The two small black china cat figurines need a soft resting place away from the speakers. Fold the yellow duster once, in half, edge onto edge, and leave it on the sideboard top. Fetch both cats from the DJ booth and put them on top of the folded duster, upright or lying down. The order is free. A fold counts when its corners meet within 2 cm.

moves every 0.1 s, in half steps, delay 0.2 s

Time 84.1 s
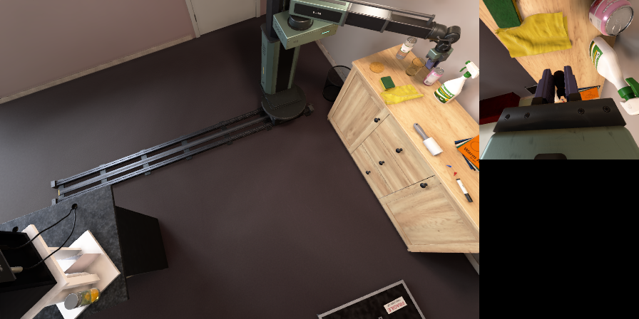C568 R760779508510599490596493526020e732731523

R500544500e500540498
R500552500e501542498
R500558500e501544496
R500554500e501542498
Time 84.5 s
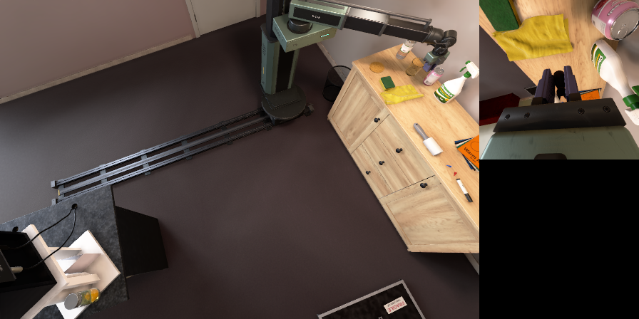C568 R760786508510599490596493526020e732737523

R500556500e500542498
R500554500e500542498
R500556500e500542498
R500556500e500542498
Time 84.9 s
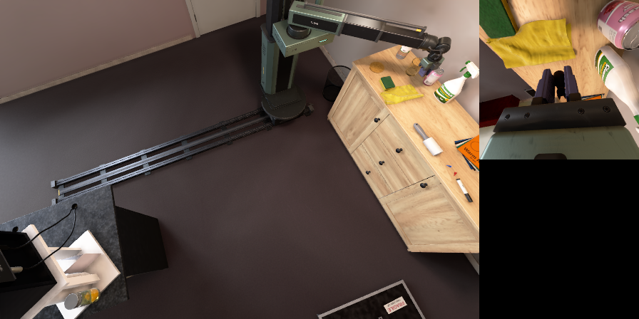C568 R760795508510599490596493526020e732748523

R500556500e500542498
R500554500e500542498
R500556500e500542498
R500554500e500542498
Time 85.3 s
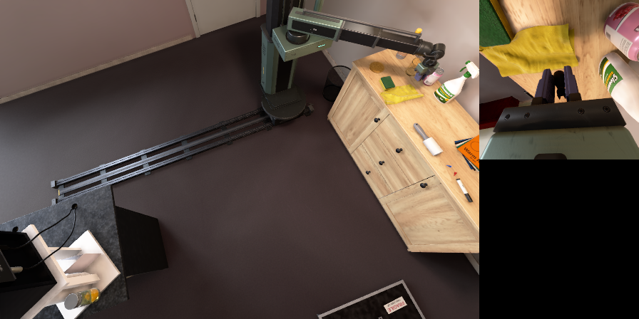C568 R760806508510599490596493526020e732758523

R500554500e500542498
R500554500e500542498
R500552500e500542498
R500546500e498542500
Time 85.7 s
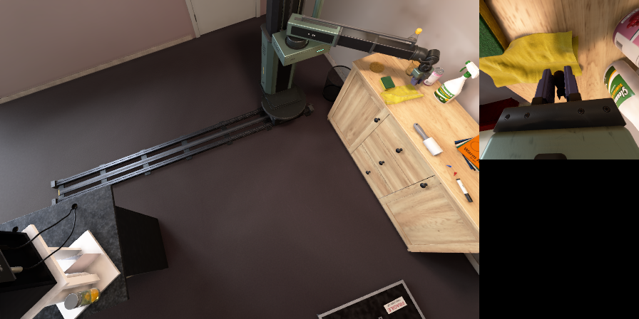C568 R760816508510599490596493526020e732768523

R500534500e498534500
R500518500e500518500
hold
hold
